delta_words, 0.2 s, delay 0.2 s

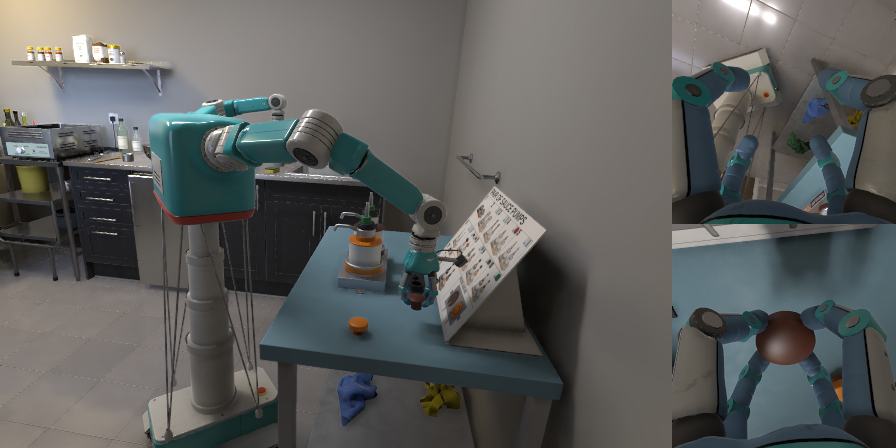R 210 433 834, 0 100 0, -86 0 -51, 36, tips 0 -24 122, 25 0 122, 0 25 122, -24 0 122. L -259 218 1815, 0 100 0, 50 0 86, 70, tips 0 42 123, 41 0 123, 0 -41 123, -42 0 123. Base. Camera 500, 1 29 96, 100 -4 0

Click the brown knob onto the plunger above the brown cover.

R left 14 up 76 away 59 tipaway 0 close 15t500536473i453500457m500453457r546500457 L right 0t500500500i500500500m500500500r500500500
